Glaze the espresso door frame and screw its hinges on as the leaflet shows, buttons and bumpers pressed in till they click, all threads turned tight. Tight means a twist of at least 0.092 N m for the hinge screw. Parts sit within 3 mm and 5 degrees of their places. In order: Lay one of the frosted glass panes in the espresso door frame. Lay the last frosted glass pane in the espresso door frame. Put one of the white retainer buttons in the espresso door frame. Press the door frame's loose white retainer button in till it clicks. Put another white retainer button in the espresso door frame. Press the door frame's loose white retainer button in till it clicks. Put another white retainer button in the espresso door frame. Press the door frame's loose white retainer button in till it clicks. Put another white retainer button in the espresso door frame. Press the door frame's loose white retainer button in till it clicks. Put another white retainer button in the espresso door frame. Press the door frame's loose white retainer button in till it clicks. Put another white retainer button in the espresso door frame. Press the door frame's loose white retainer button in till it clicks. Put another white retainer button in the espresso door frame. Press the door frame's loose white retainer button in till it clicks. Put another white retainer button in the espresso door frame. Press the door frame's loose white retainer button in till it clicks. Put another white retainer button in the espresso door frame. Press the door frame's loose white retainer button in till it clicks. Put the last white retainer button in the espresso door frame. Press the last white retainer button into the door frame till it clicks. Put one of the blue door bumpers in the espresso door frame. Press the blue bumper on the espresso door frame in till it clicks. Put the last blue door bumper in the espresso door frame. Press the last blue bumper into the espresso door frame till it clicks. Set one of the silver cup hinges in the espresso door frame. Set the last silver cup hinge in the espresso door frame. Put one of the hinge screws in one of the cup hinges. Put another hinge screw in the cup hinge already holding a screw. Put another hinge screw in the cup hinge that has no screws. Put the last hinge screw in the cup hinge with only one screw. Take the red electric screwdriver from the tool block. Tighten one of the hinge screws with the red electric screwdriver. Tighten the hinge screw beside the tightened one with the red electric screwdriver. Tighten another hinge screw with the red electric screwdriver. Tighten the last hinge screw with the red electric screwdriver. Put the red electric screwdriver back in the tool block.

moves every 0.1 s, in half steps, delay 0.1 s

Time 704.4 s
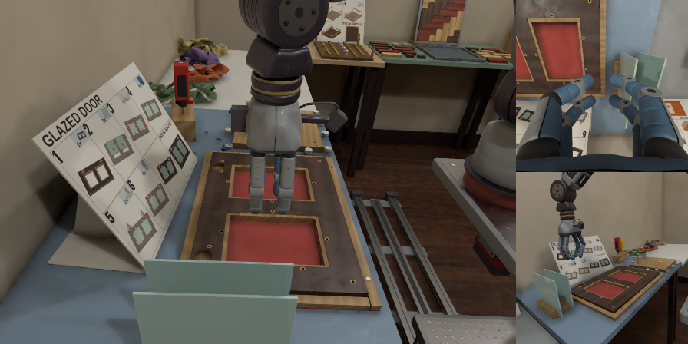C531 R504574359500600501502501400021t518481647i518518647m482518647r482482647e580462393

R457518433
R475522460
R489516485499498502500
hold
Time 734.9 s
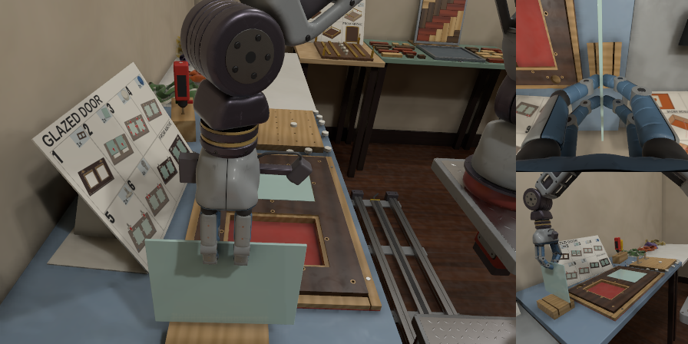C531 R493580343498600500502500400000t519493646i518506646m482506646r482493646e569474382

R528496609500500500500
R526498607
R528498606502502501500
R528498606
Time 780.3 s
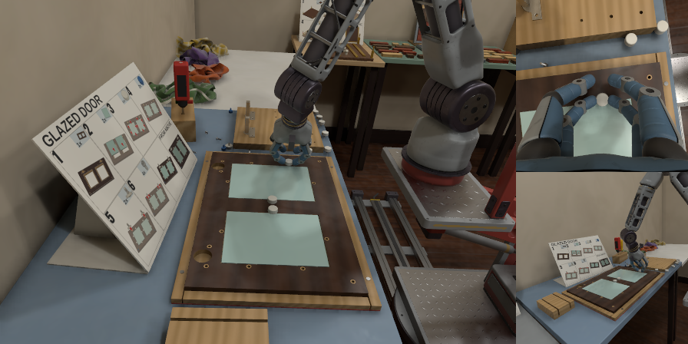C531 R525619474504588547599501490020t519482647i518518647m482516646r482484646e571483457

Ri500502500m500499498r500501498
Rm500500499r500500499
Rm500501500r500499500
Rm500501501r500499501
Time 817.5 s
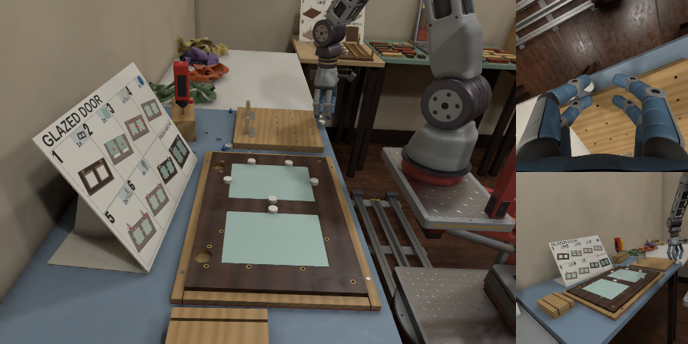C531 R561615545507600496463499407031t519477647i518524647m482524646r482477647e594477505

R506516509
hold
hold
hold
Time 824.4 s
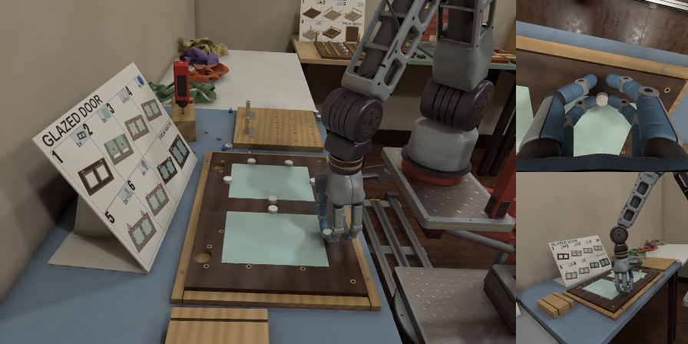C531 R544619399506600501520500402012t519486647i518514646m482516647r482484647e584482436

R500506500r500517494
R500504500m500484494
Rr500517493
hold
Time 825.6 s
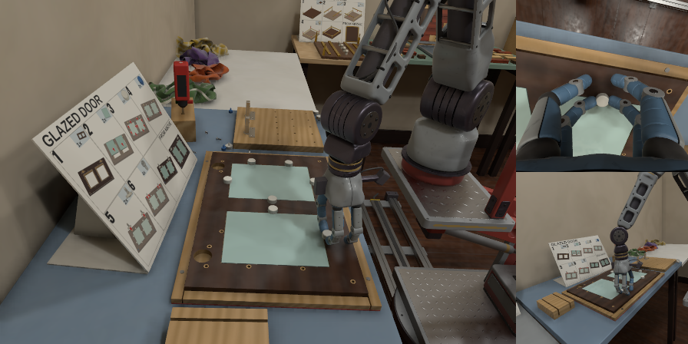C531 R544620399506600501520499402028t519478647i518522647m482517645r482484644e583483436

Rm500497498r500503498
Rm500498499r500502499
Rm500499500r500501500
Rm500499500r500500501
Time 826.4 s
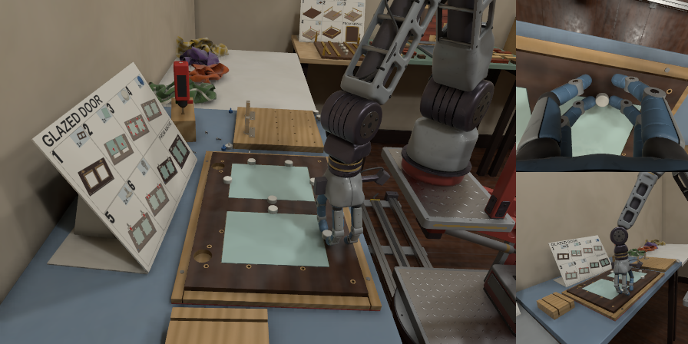C531 R544620399506600501520499402028t519478647i518522646m482518645r482482645e583483436

R500498500m500503501r500497501
R500492500m500503501
R499484502
R499482504
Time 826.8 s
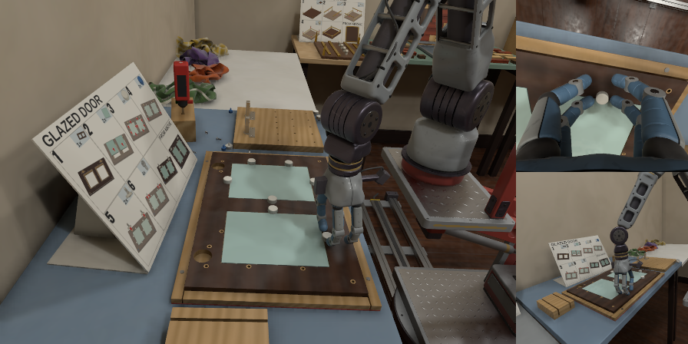C531 R544620399506600501520500402028t519478647i518522646m482521646r482479646e583482436

R499484509
R498492520
R496500529
R495508524
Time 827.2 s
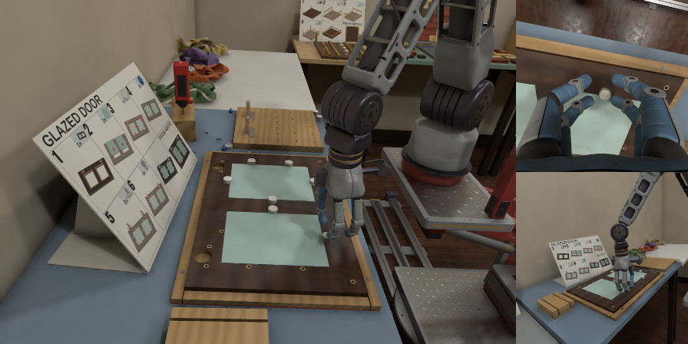C531 R543617401506600501520499402028t519478647i518522646m482521646r482479646e585481439

R496510512
R499514504
R502516501
R502514501
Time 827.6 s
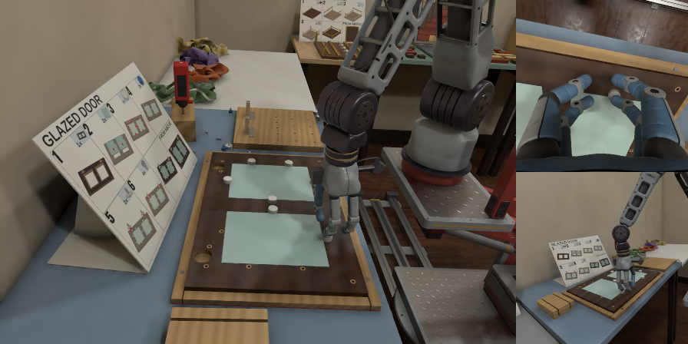C531 R543618404506600500520499402028t519478647i518522646m482521646r482479646e584481440

hold
Rm500502502
hold
R500506503m500503503
R501492506
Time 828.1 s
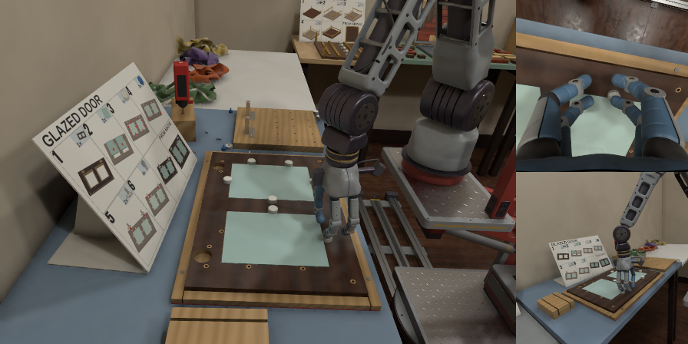C531 R543619404505600500520499402028t519478647i518522646m482521645r482479646e584481439

R501476516501500498500t500499500i500501500m500505503r500498500
R506474551501498498500m500503501
R510480589m500500499
R514488611501500498500i500501500
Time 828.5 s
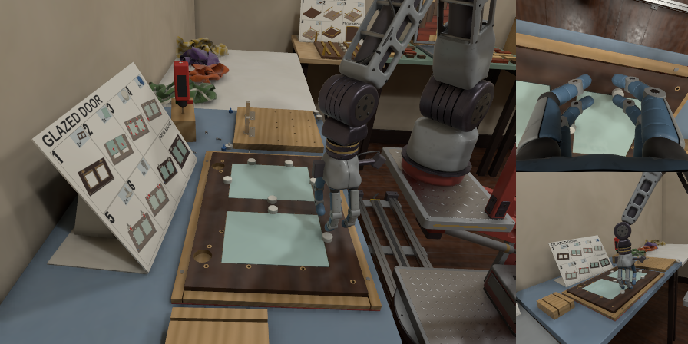C531 R543615409506600500521499402030t519477647i518523646m482525648r482478646e586479443

R513492615502502497500
R513494615503504495500
R513494615503506495500
R513496615503510495500
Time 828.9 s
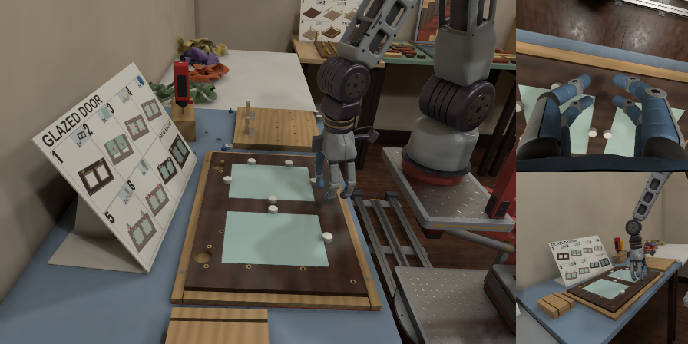C531 R546614432508600501519499402031t519477647i518523647m482524647r482477646e591474455

R513496615503512495500
R513496615502514497500
R513496615502516497500
R512498614501518498500
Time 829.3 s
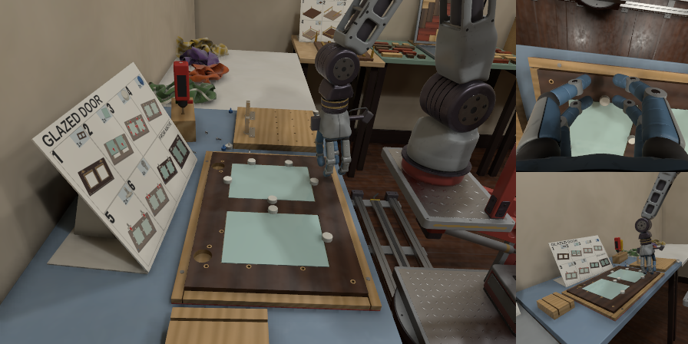C531 R550613456511599501512499401031t519477647i518524647m482524647r482477646e595472466

R512498614501520498500
R513498615501520498500
R513500615501520498500
R512500617500520500500
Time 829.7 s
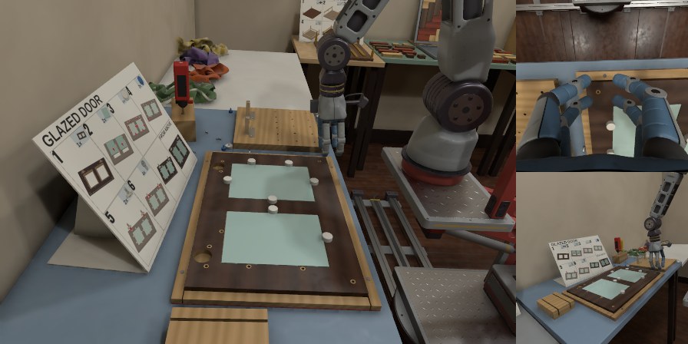C531 R553612479512599498498499400031t519477647i518524647m482524647r482477646e597471475

R511500616502520501500
R511500616503518502500
R511500616503516502500
R512500617503514502500
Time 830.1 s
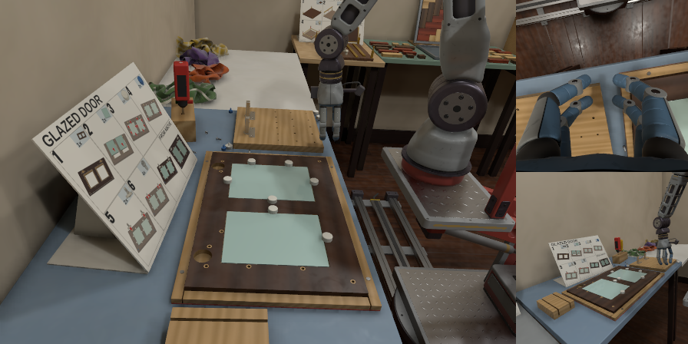C531 R556612503511599496484498401031t519477647i518524647m482524647r482477646e597472484

R512502617503512502500
R511502616503510502500
R510502617505508503500
R512504617505504503500
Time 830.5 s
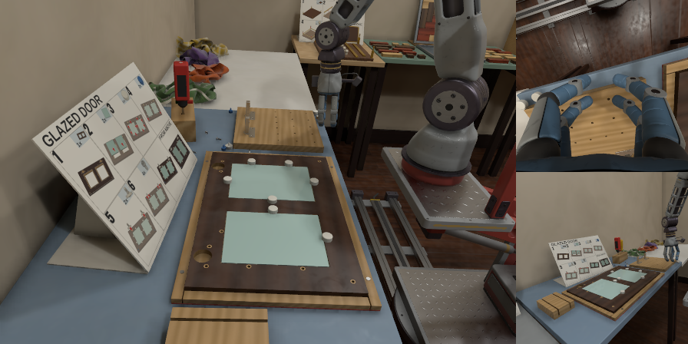C531 R559612527509600496476498403031t519477647i518524647m482524647r482477646e596474494

R512506617505502503500
R510510610
R508512599504500501500
R506518568503498500500
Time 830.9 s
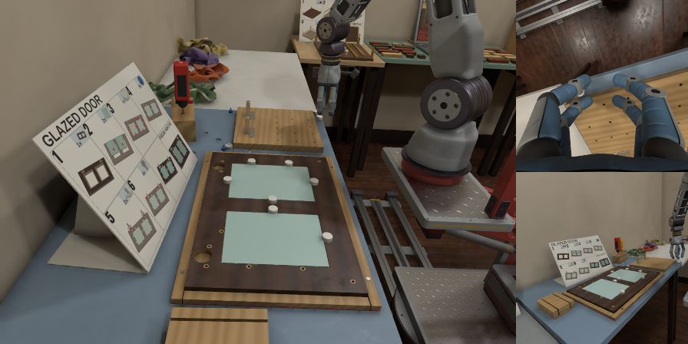C531 R562613550506600498473500404031t519477647i518524647m482524647r482477646e596477506

R503520537
R500516514
hold
R500500500
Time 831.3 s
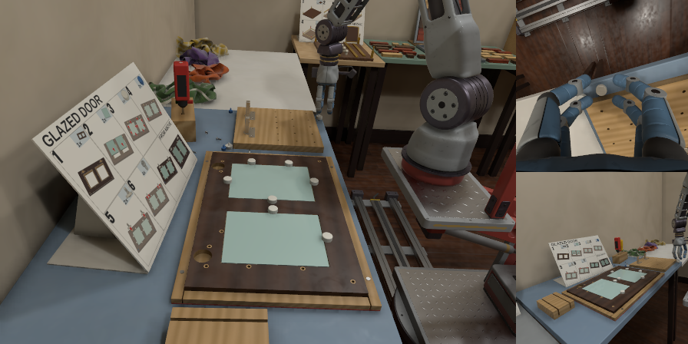C531 R563617560506600499474500403031t519477647i518524647m482524647r482477646e594481513

hold
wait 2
R503516500
R506532499
R504538501
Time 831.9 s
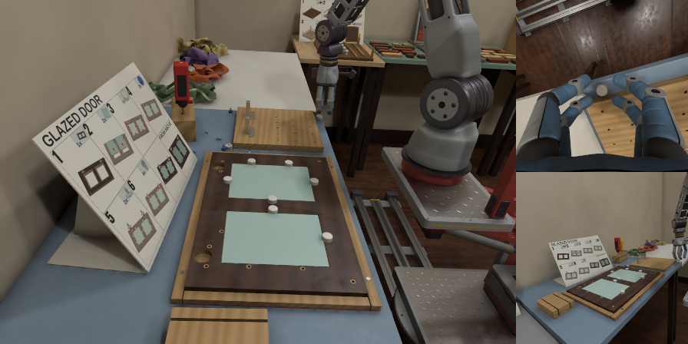C531 R563618560506600499474501403031t519477647i518524647m482524647r482477646e593481513

R503532500
R500518500
R500508500
hold
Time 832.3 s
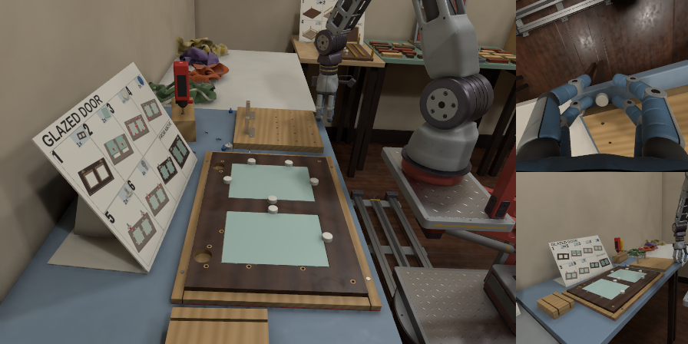C531 R564625560507600499474501403031t519477647i518524647m482524647r482477646e591484517

Rt500504500i500497500m500496500r500503500
Rt500506500i500495500m500495500r500504500
Rm500495500r500504500
Rt500505500i500495500m500495500r500504500
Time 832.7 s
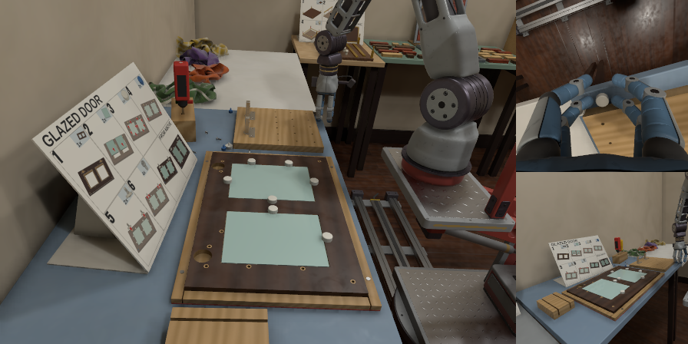C531 R564625560507600499474501403026t519480647i518522647m482521647r482479646e591484517

Ri500495500m500495500r500504500
Rr500504500
Rt500503499i500497499m500497499r500503499
Rt500506497i500493497m500492496r500507497
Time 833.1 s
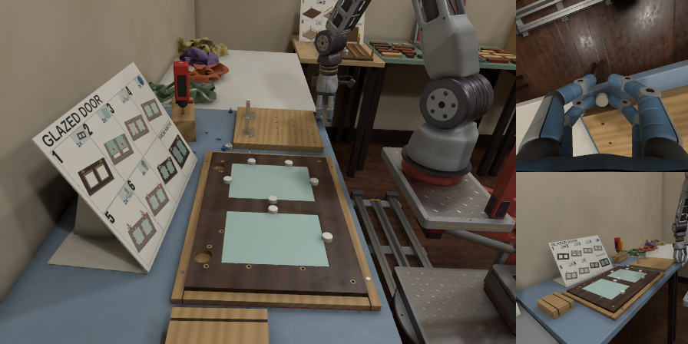C531 R564625560506600499474501403015t519485647i518516647m482517647r482482647e591484517

Rt499500500i500499500m500497499r500504500
Rt500498501
hold
Rm500496500r500505500
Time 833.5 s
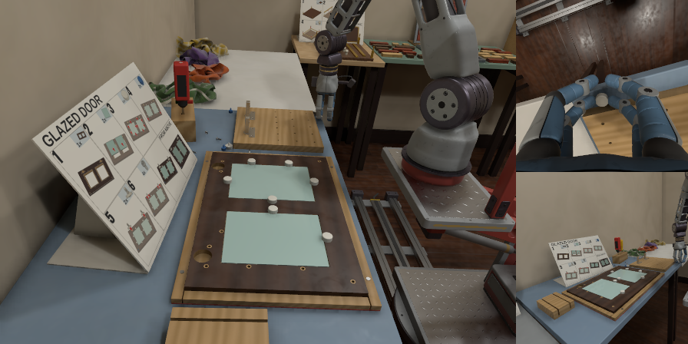C531 R564625560506600499474501403011t518487646i518513646m482517647r482483647e591484517

Rr500505499
R500492500r500505499
R500476500m500495499r500506498
R498462496m500494498
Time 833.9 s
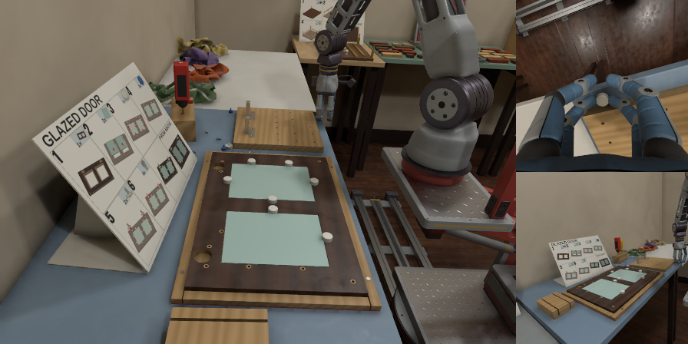C531 R564624560506600499474501403013t519485647i518514646m482517648r482483648e591484517

R495454487r500506498
R484460464500496500500m500493498r500506498
R470472432500494500500r500507498
R457486408500492500500m500493498
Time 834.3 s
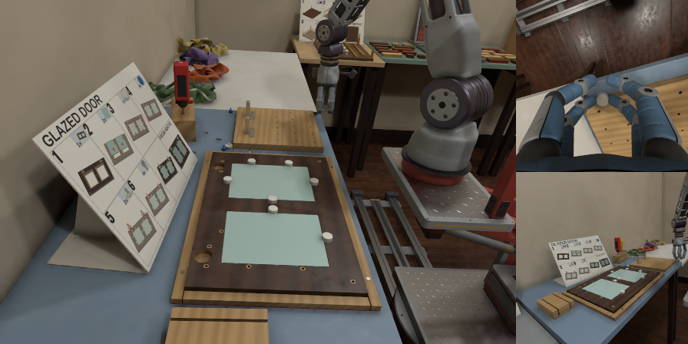C531 R562616557506600499475501403013t519485647i518514646m482517648r482484648e594479510

R454490399500492500500m500492497r500507497
R454492399499490502500
R454492399497490500500m500491497r500508497
R453494400497492500500r500508497
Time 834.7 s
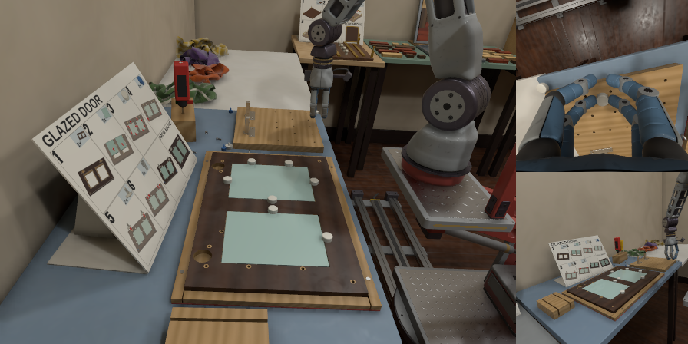C531 R553613537506600500481501402013t519485647i518514646m482516647r482484647e593476499

R454496399498492499500m500491497
R454494399499492502500r500509497
R454494399499492502500
R453496400499492502500m500490496r500509496
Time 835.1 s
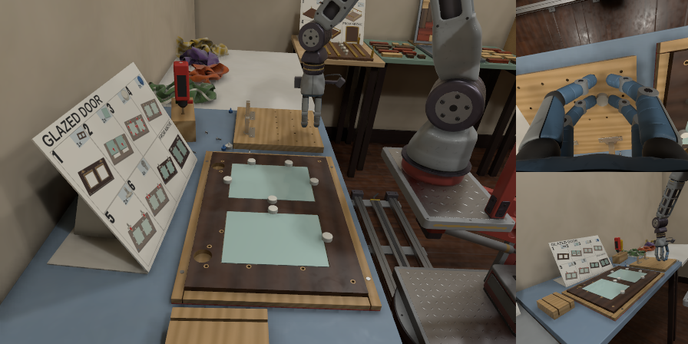C531 R543612516507600500487501401013t519485647i518514646m482516647r482484647e590475489

R452498399497492500500
R453498397497492500500r500510496
R454496399498492499500m500490496
R453496400500490500500m500489496
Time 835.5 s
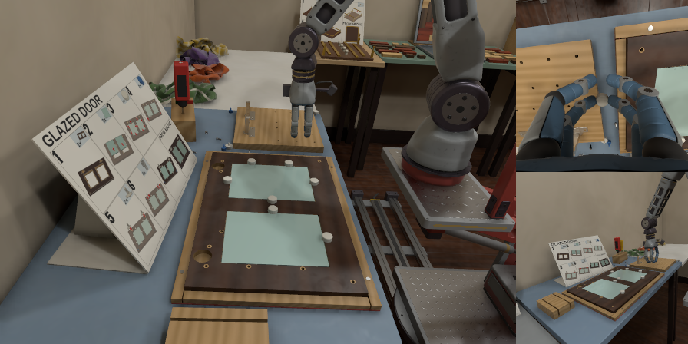C531 R533611495506600500493501400013t519485647i518514646m482516647r482484647e587475481

R452498399499490502500
R452498399497492500500r500511497
R452498399497492500500
R452498399499492502500
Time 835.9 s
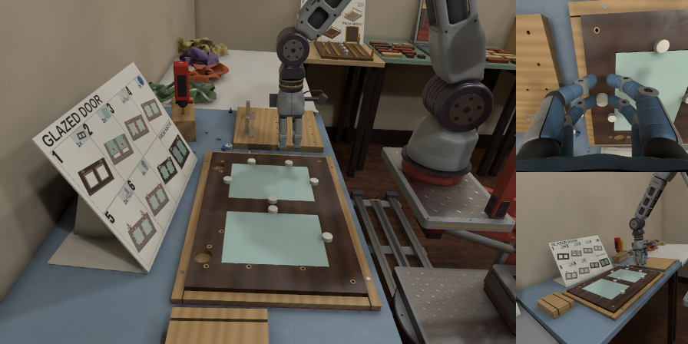C531 R523610474506600501499501400013t519485647i518514646m482516647r482484647e581477472

R454500399499492502500m500488495r500512496
R454500399497492500500
R454500399497490500500r500513495
R452500399499492502500
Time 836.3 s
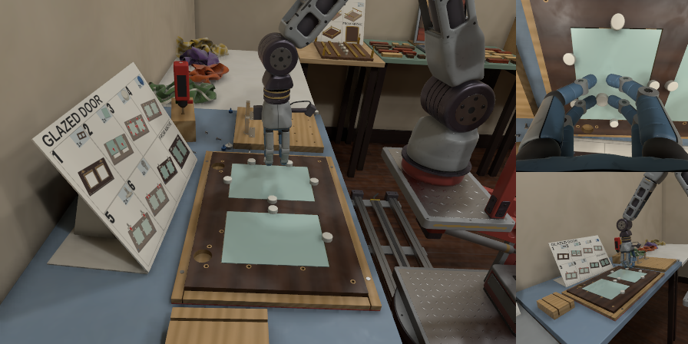C531 R513610453506600501505501400013t519485647i518514646m482516647r482484647e575480463

R452500399500492500500
R452502399498492499500m500487495
R453502397497490500500r500514495
R454504399499490502500
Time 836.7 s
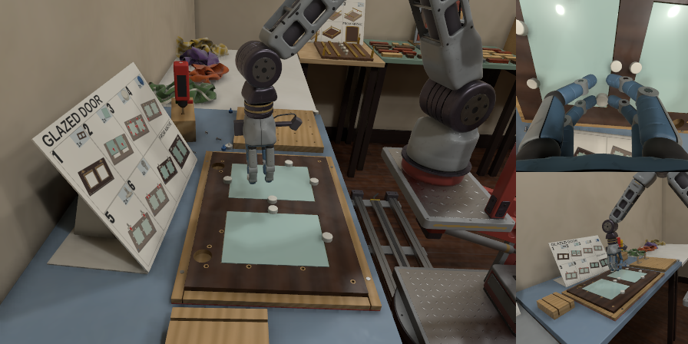C531 R503610432506600501511501401013t519485647i518514646m482516647r482484647e567486453

R454504399499492502500
R454506403500492500500
R457508408498492499500m500486495
R466514427497494500500r500515494
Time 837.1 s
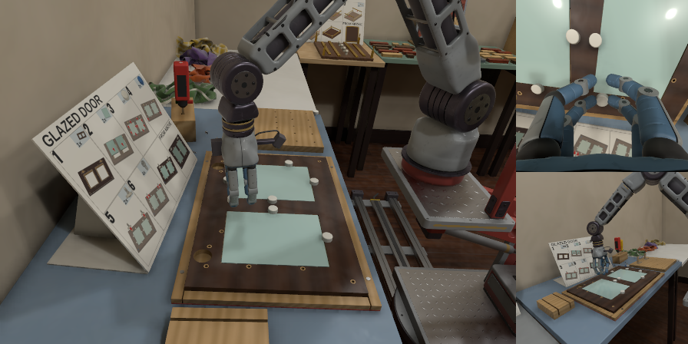C531 R494611412506600502517501402013t519485647i518514646m482516647r482484647e560494443

R481520457
R493518483499498502500
R496510495m500485495r500515494
hold
